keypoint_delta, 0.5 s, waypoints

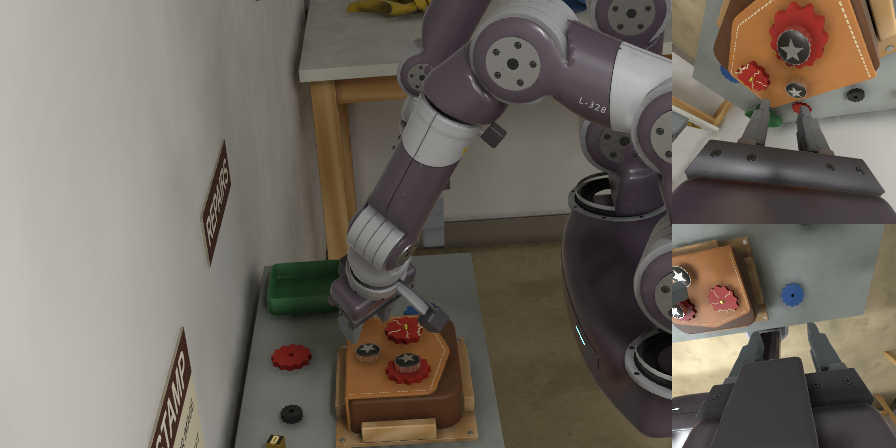R 68 695 1354, -1 100 1, 0 -1 100, 64. L -29 745 1203, -14 82 55, -81 23 -55, 39. Base. Camera 857, -4 45 89, 100 9 0

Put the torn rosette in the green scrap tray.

R500500500500500500500500500 L490485540546533395494540439 B500500500
